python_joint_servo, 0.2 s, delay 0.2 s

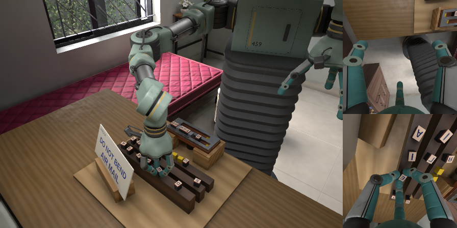R joints 81 33 -90 65 -125 99 41, 612 -269 102, 0 0 -100, -78 63 0, 12, tips 0 -8 147, 15 7 148, -15 6 148. L joints 115 29 -97 102 -103 111 -54, 462 111 344, 0 0 -100, 0 -100 0, 142, tips 0 82 147, 71 -41 147, -71 -41 147. Torso joints 404. Base. Camera 1075 -83 659, -78 -24 -58, -30 95 0
right.servo_j([1.422, 0.578, -1.580, 1.138, -2.177, 1.722, 0.716])
right.gripper.move(0.012)
right.move_thumb(0.000, -0.008, 0.147)
right.move_index(0.015, 0.007, 0.148)
right.move_middle(-0.015, 0.006, 0.148)
left.servo_j([2.009, 0.504, -1.690, 1.782, -1.806, 1.932, -0.936])
left.gripper.move(0.142)
left.move_thumb(0.000, 0.082, 0.147)
left.move_index(0.071, -0.041, 0.147)
left.move_middle(-0.071, -0.041, 0.147)
torso.move(0.404)
base.move(0.000, 0.000, 0.000)

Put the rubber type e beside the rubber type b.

right.servo_j([1.436, 0.582, -1.583, 1.148, -2.174, 1.736, 0.706])
right.gripper.move(0.000)
right.move_index(0.008, 0.006, 0.146)
right.move_middle(-0.008, 0.006, 0.146)
